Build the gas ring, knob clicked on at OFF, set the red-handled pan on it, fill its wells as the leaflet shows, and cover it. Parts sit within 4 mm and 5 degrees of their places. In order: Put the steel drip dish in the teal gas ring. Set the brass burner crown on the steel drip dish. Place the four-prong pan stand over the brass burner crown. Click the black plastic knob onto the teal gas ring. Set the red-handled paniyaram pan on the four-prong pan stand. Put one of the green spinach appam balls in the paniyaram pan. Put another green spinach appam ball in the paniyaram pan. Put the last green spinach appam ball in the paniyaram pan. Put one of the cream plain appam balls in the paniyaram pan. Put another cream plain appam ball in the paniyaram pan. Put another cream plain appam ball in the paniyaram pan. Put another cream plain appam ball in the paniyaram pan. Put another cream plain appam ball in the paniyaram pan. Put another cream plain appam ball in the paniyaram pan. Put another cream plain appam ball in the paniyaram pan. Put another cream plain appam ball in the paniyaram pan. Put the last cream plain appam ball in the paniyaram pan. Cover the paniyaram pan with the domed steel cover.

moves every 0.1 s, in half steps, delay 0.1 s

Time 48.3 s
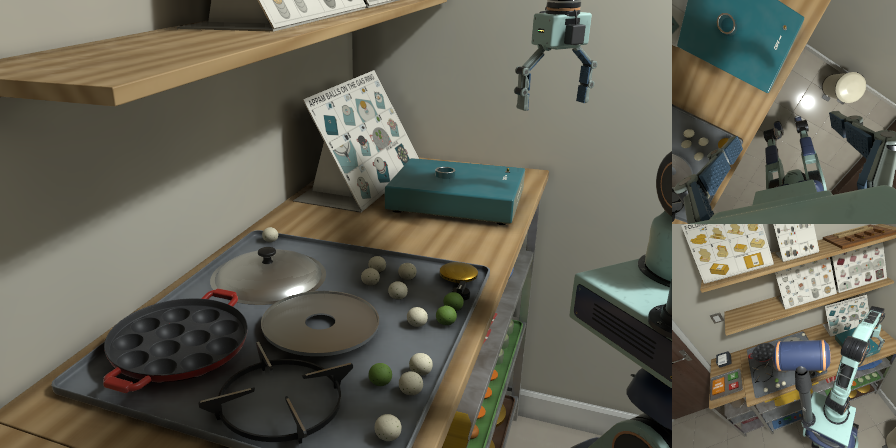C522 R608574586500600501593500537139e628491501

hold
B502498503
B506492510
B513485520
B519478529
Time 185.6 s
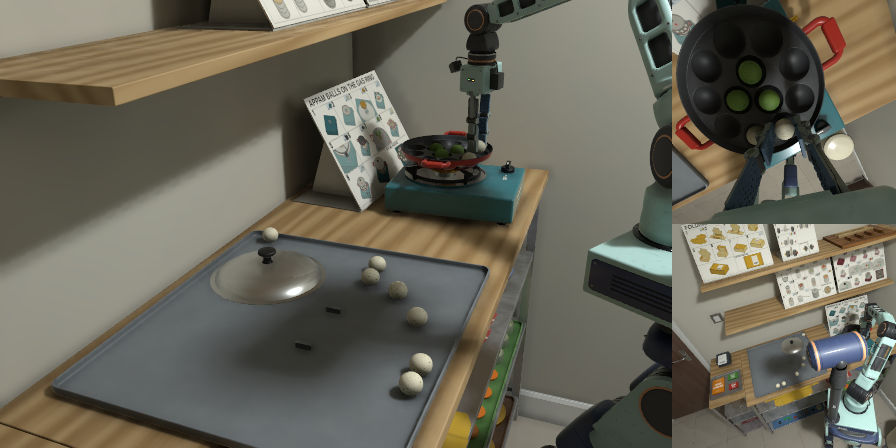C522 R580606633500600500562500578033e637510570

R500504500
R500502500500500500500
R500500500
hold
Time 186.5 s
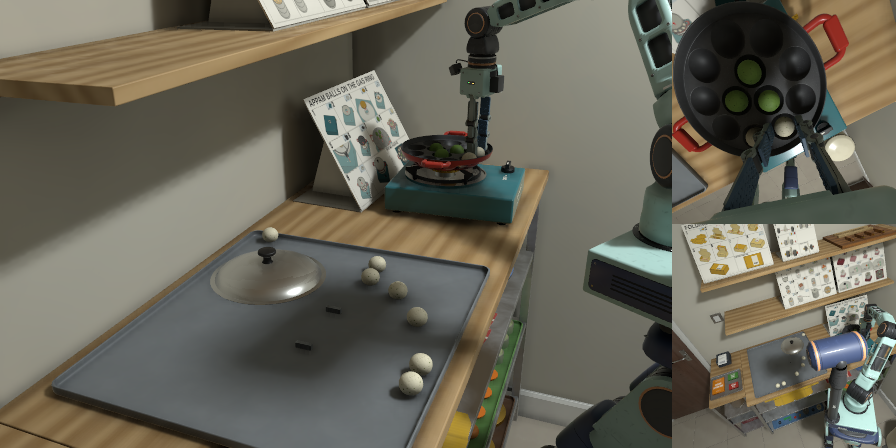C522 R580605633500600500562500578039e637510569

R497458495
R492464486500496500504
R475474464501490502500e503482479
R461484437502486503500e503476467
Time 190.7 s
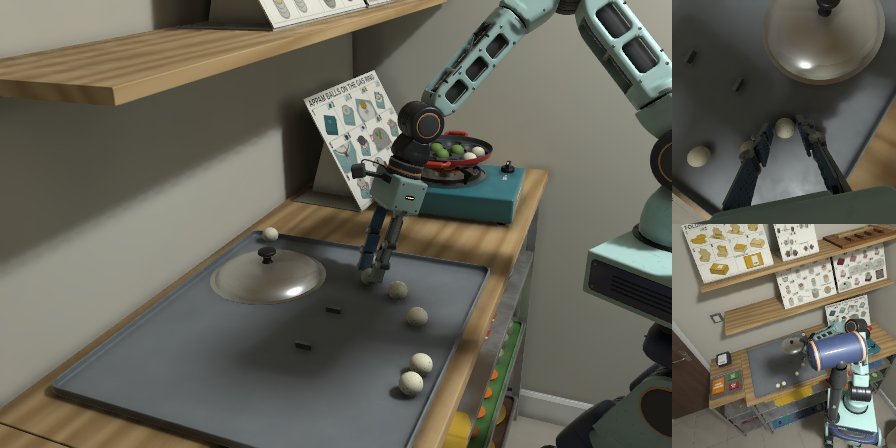C522 R512635527468594487463501593043e600512553

R499508498
hold
hold
R500500500500500500493
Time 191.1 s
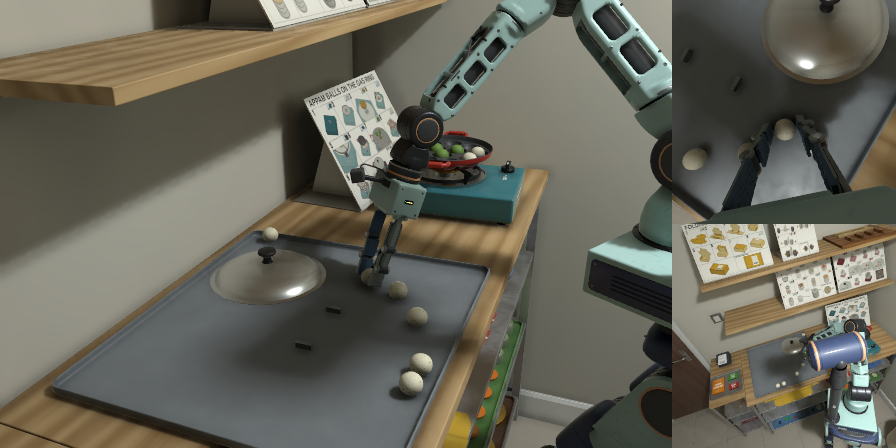C522 R512636526468594487463501593043e599513553

hold
hold
hold
hold
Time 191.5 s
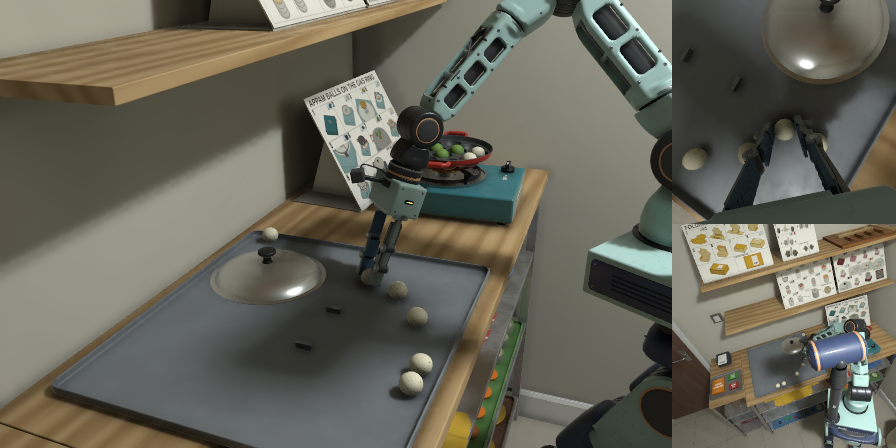C522 R512636526468594487463501593036e599513553

R500500500500500500497
hold
hold
hold
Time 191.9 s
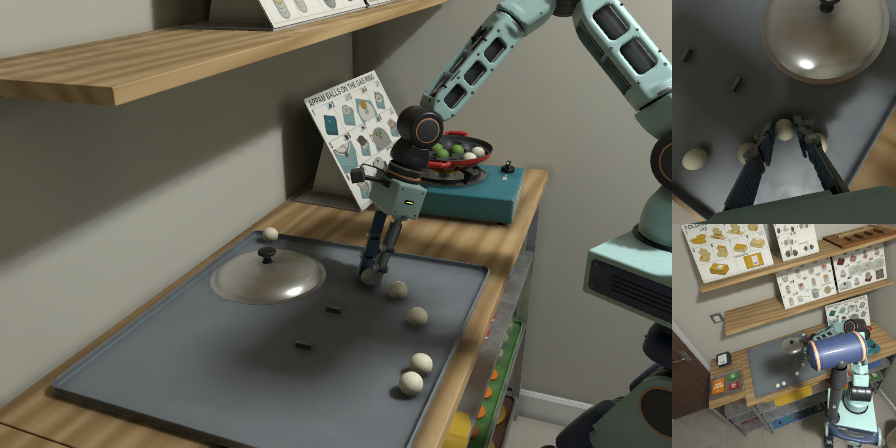C522 R512636526468594487463501593033e599513553

R500498500
R500496500
R501484502
R500472500
R500462500
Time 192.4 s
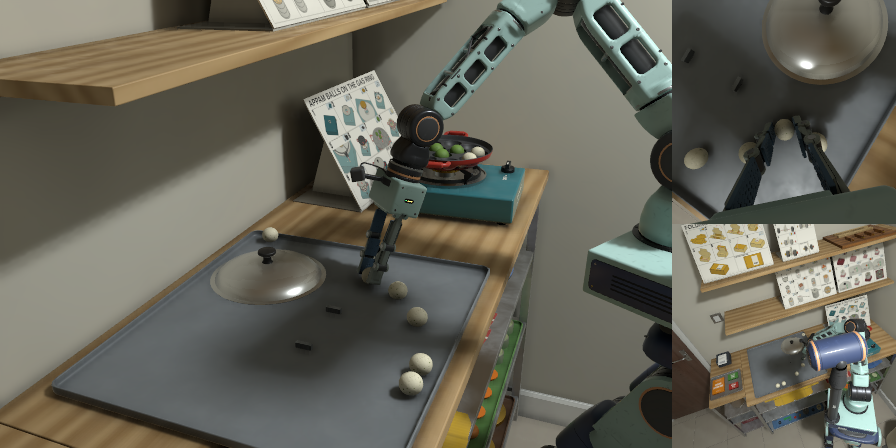C522 R512634527468594487463501593033e601511553

R500462500
R500468500
R500480500
R497490499
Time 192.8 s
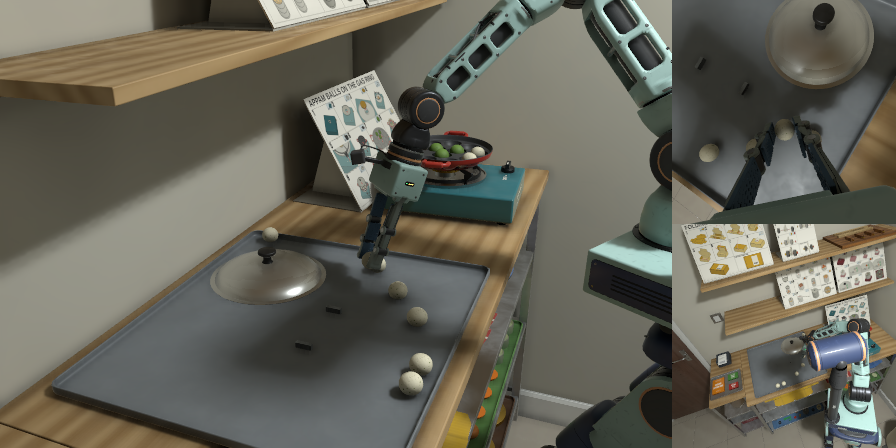C522 R512626527468594487463501593033e605509552

hold
R500500500
hold
R502498503
R508490524500504500500
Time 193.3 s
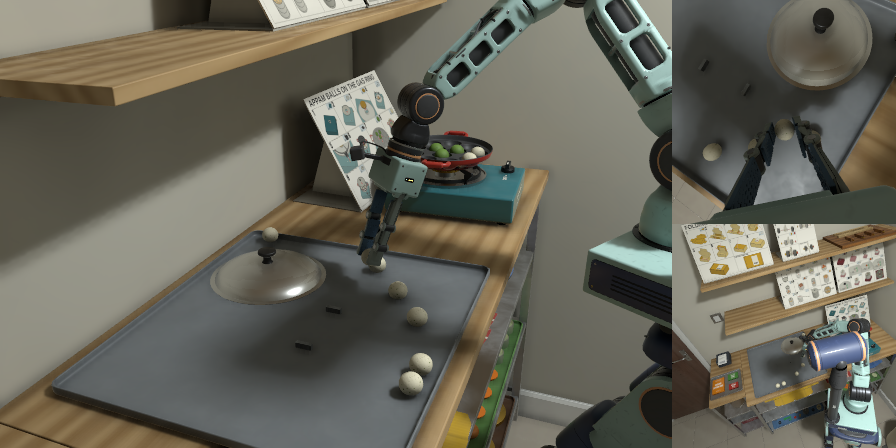C522 R512625527468594487463501593033e605509552

R514480545500506500500
R522470569500510500500
R527464589500514500500
R531462599500518500500
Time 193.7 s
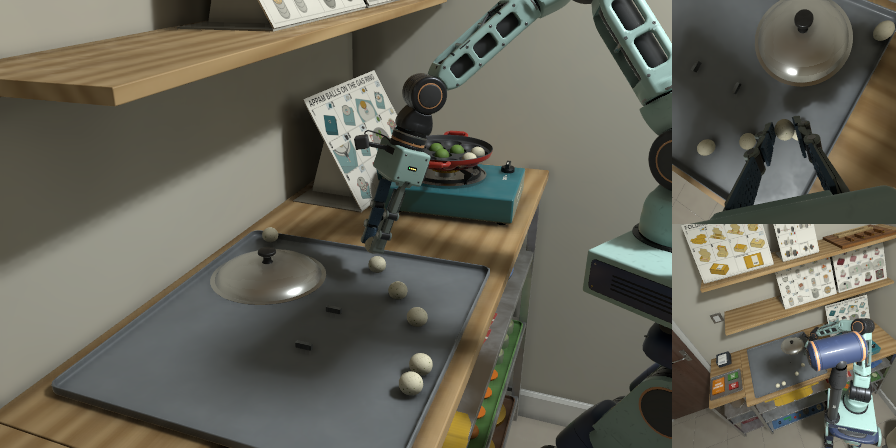C522 R515620538467594489469500595033e613506555

R531462599500520500500e551490518
R531464596499520498500
R531462599499522498500
R530462597500524500500
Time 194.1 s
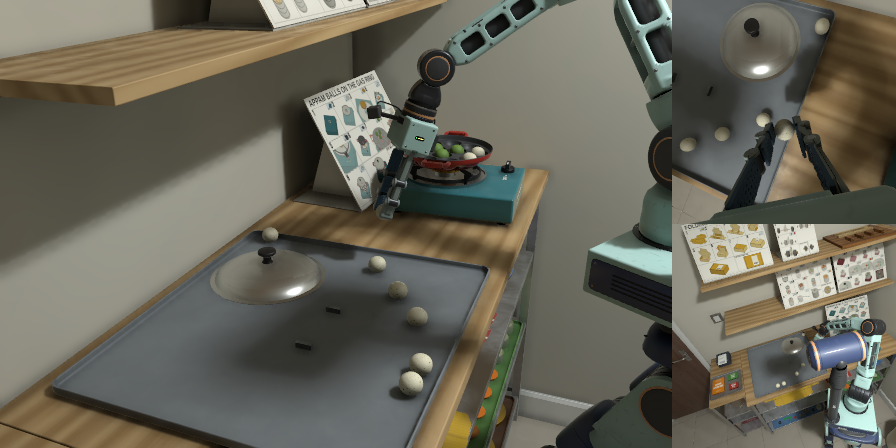C522 R522612560466594493483501599033e624504558

R531460599502526499500
R532460600502526499500
R530462597500526500500
R531464599500526500500
